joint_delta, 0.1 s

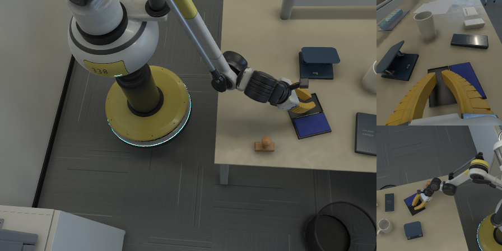R joints -63 62 153 35 60 126, 248 699 40, -21 68 -71, 96 29 0, 14. Torso joints 108. Camera 752 439 1016, -38 -12 -92, -8 99 -10

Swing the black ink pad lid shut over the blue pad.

R499506505500499501499
